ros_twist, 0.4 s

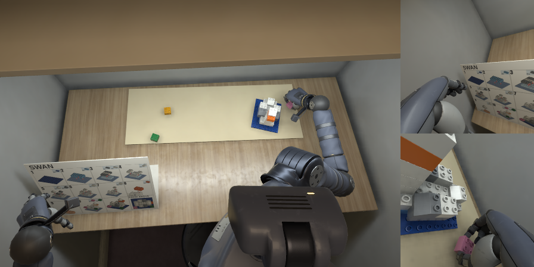R 222 -649 43, -5 -24 -97, 98 -21 0, 14, tips 15 26 124, 15 67 125, 7 43 71, -10 40 63, -21 39 56. L 503 313 340, 0 0 -100, -100 0 0, 96, tips 15 12 123, 21 -106 124, 4 -106 125, -13 -107 122, -28 -104 102. Camera 167 85 1098, 24 -29 -93, -74 -68 2

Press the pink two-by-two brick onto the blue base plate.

right_twist: {linear: {x: 0.086, y: 0.051, z: 0.135}, angular: {x: 0.00, y: 0.00, z: -0.73}}
right_gripper: {position: 0.000}
right_thumb: {thumb_x: 0.000, thumb_y: 0.003, thumb_z: -0.001}
right_index: {index_x: 0.000, index_y: -0.003, index_z: -0.001}
right_middle: {middle_x: 0.000, middle_y: 0.000, middle_z: -0.007}
right_ring: {ring_x: 0.001, ring_y: 0.000, ring_z: -0.007}
right_little: {little_x: -0.001, little_y: -0.002, little_z: -0.002}
left_twist: {linear: {x: 0.000, y: 0.000, z: 0.000}, angular: {x: 0.00, y: 0.00, z: 0.00}}
left_gripper: {position: 0.096}
left_thumb: {thumb_x: 0.000, thumb_y: 0.000, thumb_z: 0.000}
left_index: {index_x: 0.000, index_y: 0.000, index_z: 0.000}
left_middle: {middle_x: 0.000, middle_y: 0.000, middle_z: 0.000}
left_ring: {ring_x: 0.000, ring_y: 0.000, ring_z: 0.000}
left_little: {little_x: 0.000, little_y: 0.000, little_z: 0.000}
